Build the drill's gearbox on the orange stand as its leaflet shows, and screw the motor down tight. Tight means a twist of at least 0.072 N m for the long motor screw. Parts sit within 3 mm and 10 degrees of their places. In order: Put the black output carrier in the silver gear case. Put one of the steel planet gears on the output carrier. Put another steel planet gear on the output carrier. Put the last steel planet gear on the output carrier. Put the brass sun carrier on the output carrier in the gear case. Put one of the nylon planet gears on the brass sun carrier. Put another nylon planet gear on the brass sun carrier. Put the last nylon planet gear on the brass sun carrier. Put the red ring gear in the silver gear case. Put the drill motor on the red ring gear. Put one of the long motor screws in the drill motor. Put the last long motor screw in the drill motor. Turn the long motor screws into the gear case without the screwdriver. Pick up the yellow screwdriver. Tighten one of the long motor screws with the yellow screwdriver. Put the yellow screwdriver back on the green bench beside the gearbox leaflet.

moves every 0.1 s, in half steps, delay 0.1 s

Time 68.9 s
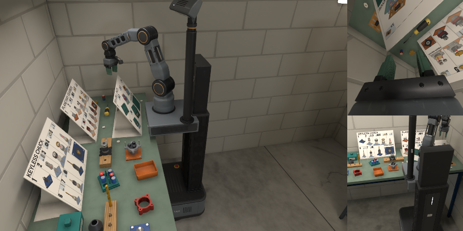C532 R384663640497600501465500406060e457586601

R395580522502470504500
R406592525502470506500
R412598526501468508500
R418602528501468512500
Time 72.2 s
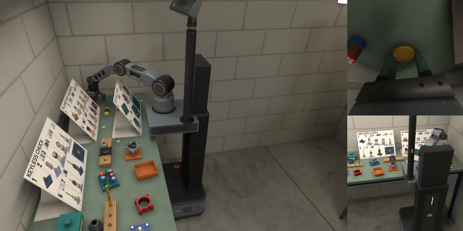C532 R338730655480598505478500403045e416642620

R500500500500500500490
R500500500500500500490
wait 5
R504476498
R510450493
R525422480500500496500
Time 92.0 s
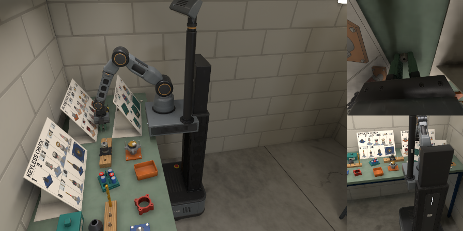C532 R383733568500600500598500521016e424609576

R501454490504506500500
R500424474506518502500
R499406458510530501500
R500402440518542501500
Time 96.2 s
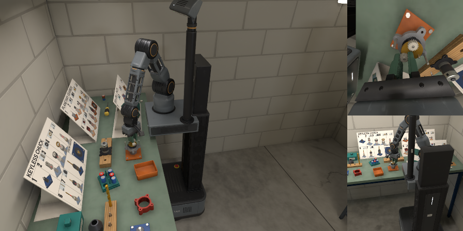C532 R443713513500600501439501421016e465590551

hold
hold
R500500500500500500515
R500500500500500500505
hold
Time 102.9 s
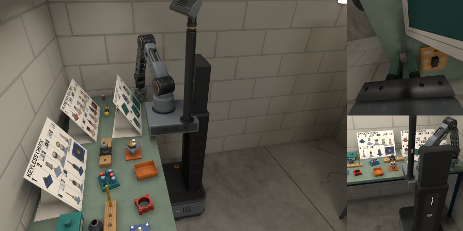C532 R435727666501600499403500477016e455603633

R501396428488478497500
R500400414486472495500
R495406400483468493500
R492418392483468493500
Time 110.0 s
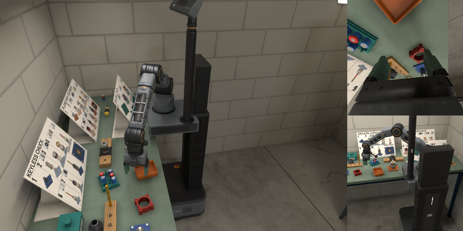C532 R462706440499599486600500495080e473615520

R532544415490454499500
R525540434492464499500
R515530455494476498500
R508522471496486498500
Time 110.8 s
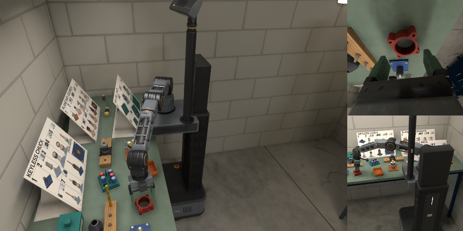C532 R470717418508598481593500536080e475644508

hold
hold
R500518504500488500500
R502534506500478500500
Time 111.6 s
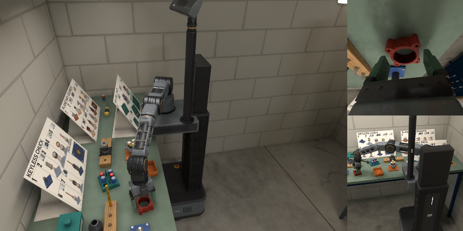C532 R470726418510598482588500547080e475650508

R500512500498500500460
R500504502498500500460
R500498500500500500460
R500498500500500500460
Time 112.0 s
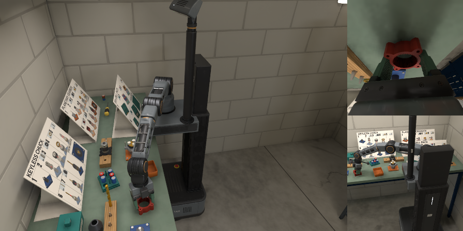C532 R471728419510598481588500547066e475651508

R500498500500500500490
R500498500500500500490
R500498500500500500490
hold
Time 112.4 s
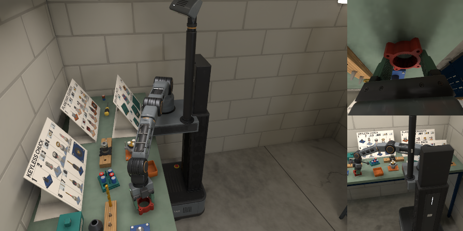C532 R471728418510598482588500547066e475652508

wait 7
R498496500
hold
hold
hold
R500476504
R499452508500502500500
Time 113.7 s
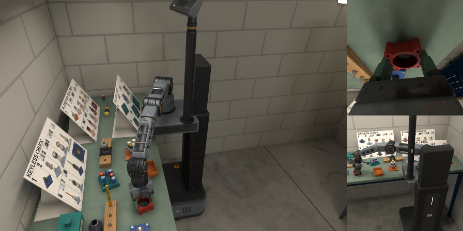C532 R470728419510598482588500547066e475652508

R492424525500508500500
R485410545500514500500
R481402566500520500500
R476406582500524500500
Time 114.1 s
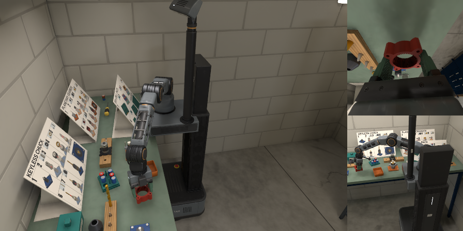C532 R468712425508598480591500541066e474634511

R473424594500528498500
R469440604500534498500
R466466615502538500500
R464484619502540500500
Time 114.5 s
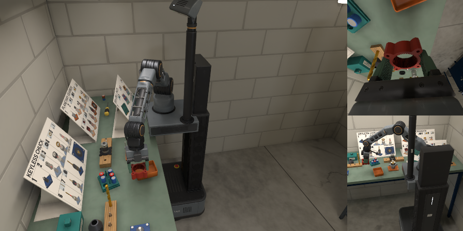C532 R462697447504597478599500516066e473604530

R463494623502542500500
R463492625502544500500
R463492625502544500500
R463494625502544500500
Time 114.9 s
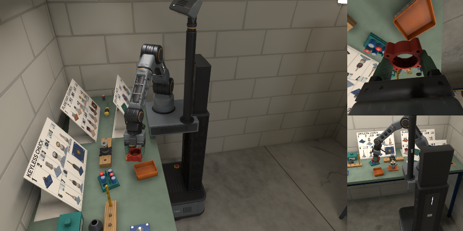C532 R455695469498598478599500490066e473594542

R463498623502544500500
R464500619502542500500
R468500611502538500500
R473502594502534500500
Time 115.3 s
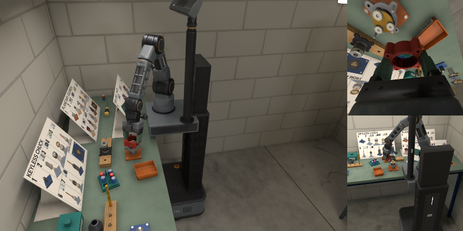C532 R447695494492598480592500461066e473585557

R479512570502526500500
R485524547502516500500
R492528525502508500500
R497524508
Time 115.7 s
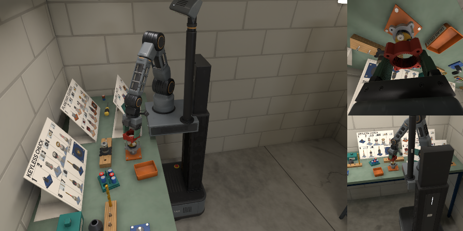C532 R443698507489598482585500447066e474583564

R500514502
R500504500
hold
hold
hold
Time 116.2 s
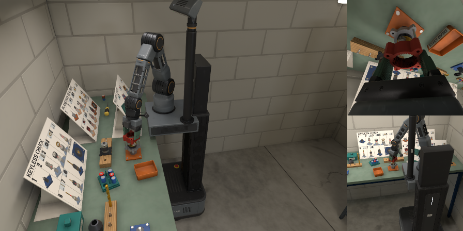C532 R443701507489598483584500446066e472584562

hold
hold
R500500500
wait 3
R500500500
R502504498498500500500
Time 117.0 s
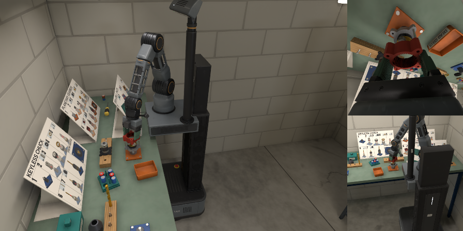C532 R443701507489598483584500446066e472584562

R502508498
R502510500
R500510500
R500510500
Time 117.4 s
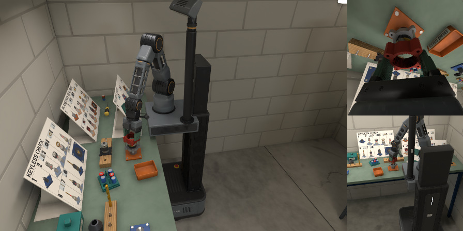C532 R443703507489598482584500446066e472585560

R500508500
R500508500
R500510500
R500510500
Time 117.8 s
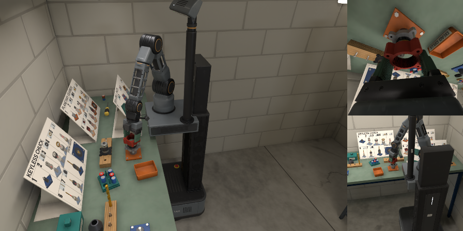C532 R443706507489598482584500446066e470586558

R500510500
R500510500
R500510500
R500510500
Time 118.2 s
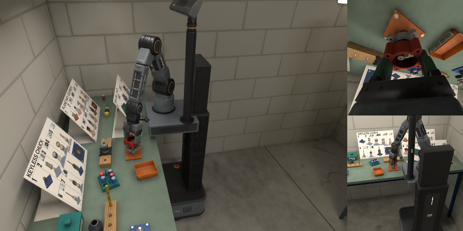C532 R443708507489598482584500446066e469587556

R500510500
R500510500
R500510500
R500510500
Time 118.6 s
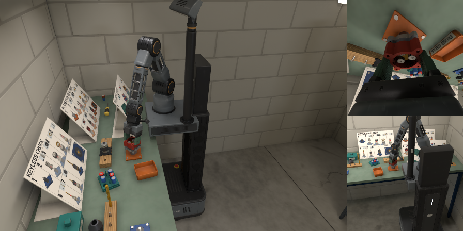C532 R444711507489598482584500446066e468588554

R500510500
R500510500
R500508500
hold
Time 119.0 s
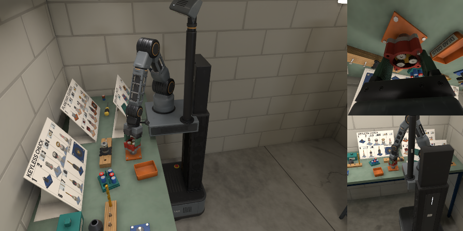C532 R443713507489598482584500446066e467589552

hold
R500498500
hold
hold
hold
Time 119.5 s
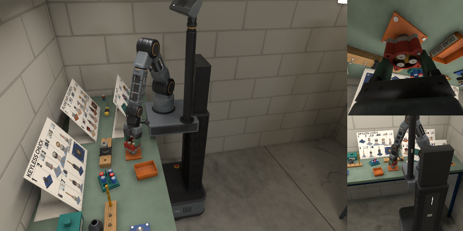C532 R443713507489598482584500446066e467589552

R500500500500500500514
R500500500500500500508
hold
hold
hold
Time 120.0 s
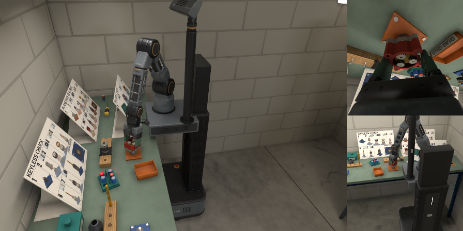C532 R443713507489598482584500446074e467589552

hold
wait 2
R500480500
R498462502500502502500
R492450501500506502500
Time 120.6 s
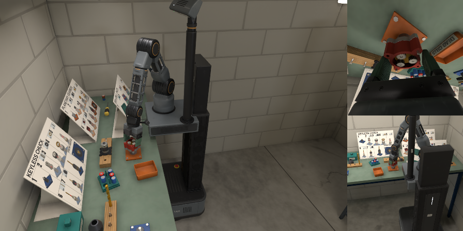C532 R443710507489598482584500446074e469587555

R482456499502510500482
R458476497506522496500
R436498497507538491500
R413512494509552489500
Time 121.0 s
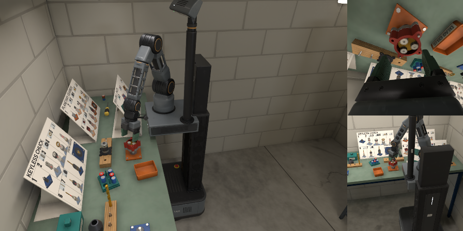C532 R439703507488598484580500439074e470586559

R399514491511560487500
R397514491511562487500
R407516491507556487500
R423518490505546490500
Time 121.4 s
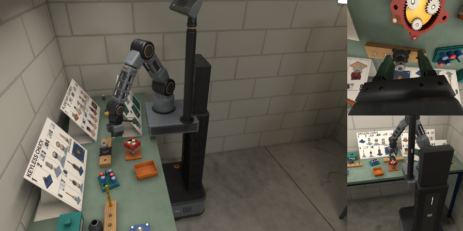C532 R420706505493600496549500413056e458592552

R439520488503536492500
R459518491502524496500
R475514494502514498500
R488506497500506498500
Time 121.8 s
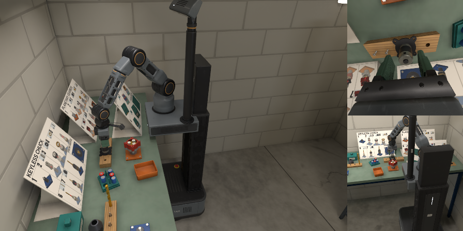C532 R407710503499600500524500403056e448600547

hold
R500500500
hold
hold
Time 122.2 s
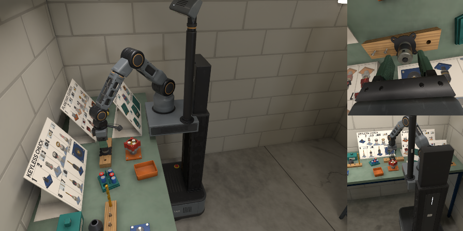C532 R405711503500600500521500402056e447601547

hold
R500518500
R500536500
R498542500
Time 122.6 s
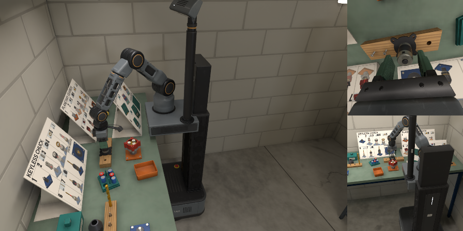C532 R405713503500600500521500402056e446602546

R498538500
R500528502
R500520500500500500460
R500510500500500500460
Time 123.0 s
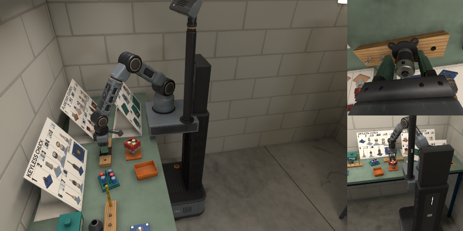C532 R405720503500600500521500402056e444606543

R500504500500500502460
hold
R500498500500500500460
R500498500500500500460
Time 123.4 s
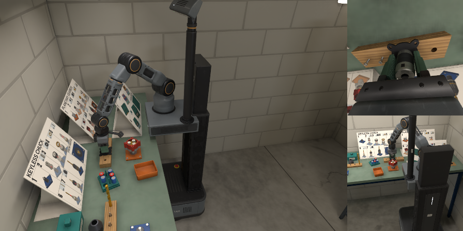C532 R405721503499600500521500402036e443606543

hold
hold
hold
hold
R500476500
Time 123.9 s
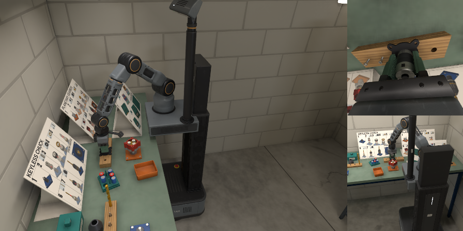C532 R405721503499600500521500402036e443606543

R504452502500502500500
R518426503500510500500
R540414505500520498500
R571416507500538500500
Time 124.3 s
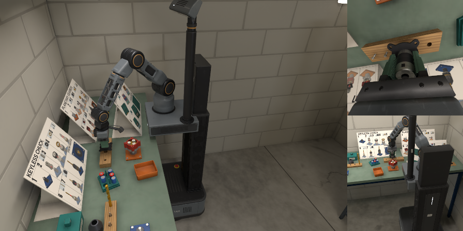C532 R407711503499600500517500401036e447601546

R597430511500552500500
R611452514502564500500
R609470512500566498500
R595482511500560498500
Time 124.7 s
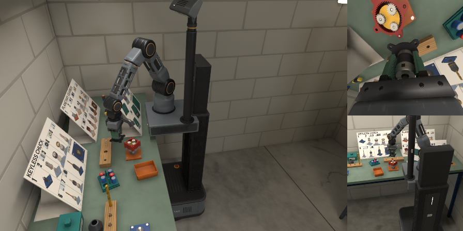C532 R427698505499600500478500402036e461590554

R579488510500550498500
R561504508500538498500
R538518503500524500500
R518526501
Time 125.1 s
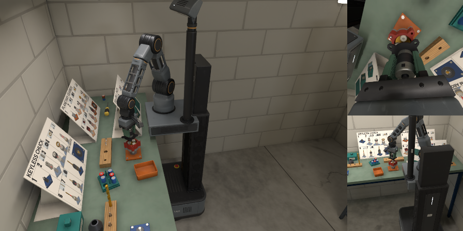C532 R443698507500600500447500415036e470586558

R506524502
R502514500
R500504500
hold
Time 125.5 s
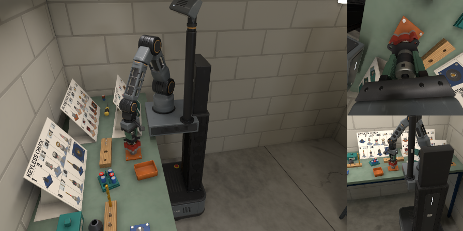C532 R444701507500600500446500416036e469587556

hold
hold
R498500500500502498500
R498504500
R498508500502500496500
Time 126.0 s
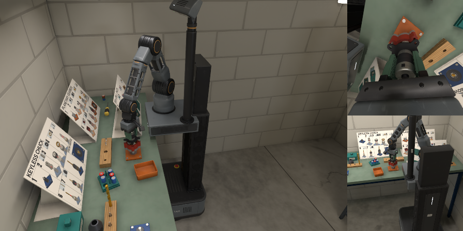C532 R444702507500600500445500416036e469587556

R500508500
R500508500500500500500
R500508500
R500508500
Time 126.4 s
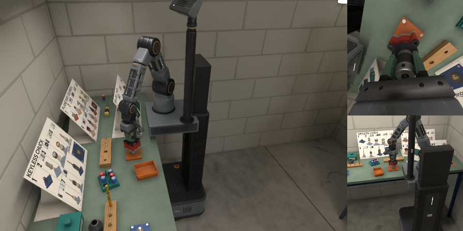C532 R443704507501600500445501416036e468588554

R500508500
R500508500
R500510500
R498508500
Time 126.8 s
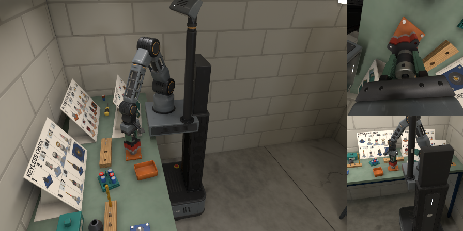C532 R444705507501600501446501416036e468588554

hold
hold
R500498500
hold
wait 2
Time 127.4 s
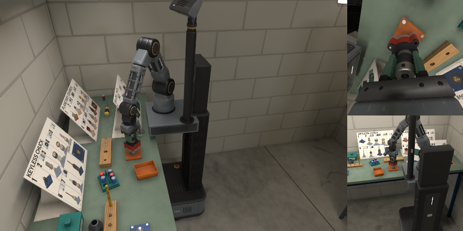C532 R444706507501600500446501416036e467588553

R500500500500500500515
R500500500500500500510
hold
hold
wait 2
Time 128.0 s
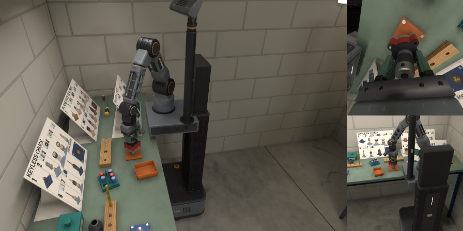C532 R444706507501600500446501416046e467588553

hold
hold
R500478500
R498456500498500500500
R498440500
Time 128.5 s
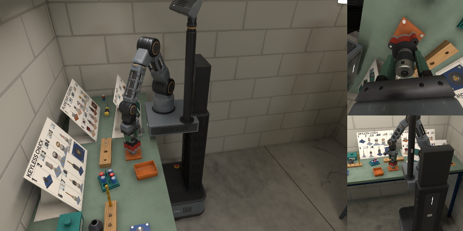C532 R443702507501600500446501416046e469587556

R498438502500498500500
R492450501500492500500
R482468503500484500476
R467494508500470500500
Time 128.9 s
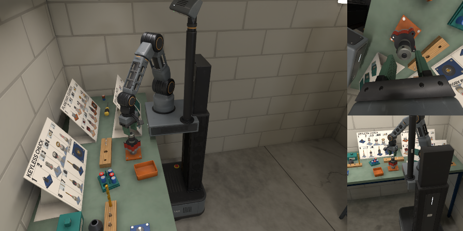C532 R442691507501600499451500413046e472584562

R451512510500454500500
R439526510500440500500
R431534513500430502500
R427536513500426502500
